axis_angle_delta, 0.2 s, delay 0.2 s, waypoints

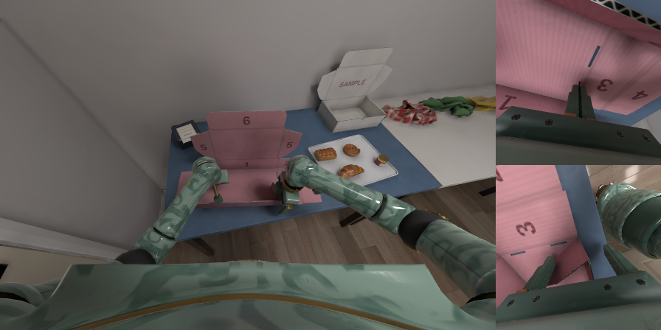R 369 -126 49, 0 14 -99, -100 -2 0, 92. L 453 133 35, 35 4 -94, -13 99 0, 2. Base. Head 0 55. Camera 110 0 653, 57 0 -82, 0 -100 0

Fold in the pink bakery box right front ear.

right position: 0.2 2.7 0.0; rotation: 0.65 -0.39 -0.65 0.5; gripper: 4.0
left position: 0.0 0.1 -0.5; rotation: -0.14 0.66 -0.74 0.7; gripper: 0.0
base: 0.0 0.0 0.0
head: -0.1 0.0
